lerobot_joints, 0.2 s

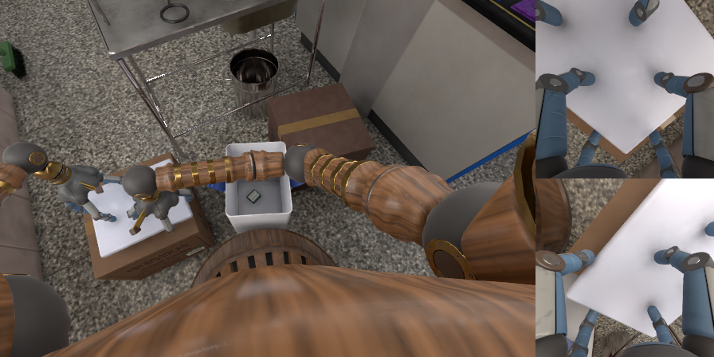R joints -8 40 -80 94 34 -89 78, 404 304 408, 10 17 -98, 96 24 14, 141, tips 0 -81 178, 79 0 179, 0 80 179, -86 -2 178. L joints 91 68 -112 104 73 -78 34, 469 498 408, -10 -17 -98, -96 -25 14, 143, tips 0 80 179, 80 0 179, -3 -83 178, -84 -1 178. Torso joints 13. Camera 92 -7 1234, 39 -8 -92, -18 -98 0
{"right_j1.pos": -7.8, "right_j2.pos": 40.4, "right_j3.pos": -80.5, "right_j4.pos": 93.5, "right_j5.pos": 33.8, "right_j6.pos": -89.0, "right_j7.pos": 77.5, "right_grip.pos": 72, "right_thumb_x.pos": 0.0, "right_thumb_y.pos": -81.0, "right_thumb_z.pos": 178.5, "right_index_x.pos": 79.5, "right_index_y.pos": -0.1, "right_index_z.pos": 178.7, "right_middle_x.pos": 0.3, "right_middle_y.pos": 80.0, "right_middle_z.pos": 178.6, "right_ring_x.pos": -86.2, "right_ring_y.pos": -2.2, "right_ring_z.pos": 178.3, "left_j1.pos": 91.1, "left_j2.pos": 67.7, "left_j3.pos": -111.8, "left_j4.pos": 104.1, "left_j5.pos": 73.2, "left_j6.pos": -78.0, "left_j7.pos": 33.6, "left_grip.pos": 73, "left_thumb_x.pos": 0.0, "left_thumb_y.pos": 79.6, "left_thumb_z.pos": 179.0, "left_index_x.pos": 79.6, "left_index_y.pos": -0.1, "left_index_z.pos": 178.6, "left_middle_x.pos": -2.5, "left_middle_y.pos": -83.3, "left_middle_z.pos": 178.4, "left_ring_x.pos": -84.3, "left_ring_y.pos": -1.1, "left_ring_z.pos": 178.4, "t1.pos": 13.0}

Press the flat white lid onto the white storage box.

{"right_j1.pos": -7.8, "right_j2.pos": 42.6, "right_j3.pos": -78.7, "right_j4.pos": 97.5, "right_j5.pos": 36.2, "right_j6.pos": -93.3, "right_j7.pos": 78.2, "right_grip.pos": 71, "right_thumb_x.pos": 0.0, "right_thumb_y.pos": -79.3, "right_thumb_z.pos": 178.9, "right_index_x.pos": 77.7, "right_index_y.pos": -0.1, "right_index_z.pos": 178.7, "right_middle_x.pos": 0.4, "right_middle_y.pos": 77.7, "right_middle_z.pos": 178.9, "right_ring_x.pos": -77.2, "right_ring_y.pos": 1.7, "right_ring_z.pos": 179.3, "left_j1.pos": 91.6, "left_j2.pos": 70.4, "left_j3.pos": -109.2, "left_j4.pos": 108.2, "left_j5.pos": 76.3, "left_j6.pos": -80.6, "left_j7.pos": 35.7, "left_grip.pos": 66, "left_thumb_x.pos": 0.0, "left_thumb_y.pos": 79.8, "left_thumb_z.pos": 178.9, "left_index_x.pos": 79.7, "left_index_y.pos": 0.0, "left_index_z.pos": 178.7, "left_middle_x.pos": 1.9, "left_middle_y.pos": -77.4, "left_middle_z.pos": 179.4, "left_ring_x.pos": -76.8, "left_ring_y.pos": 0.9, "left_ring_z.pos": 179.4, "t1.pos": 12.6}
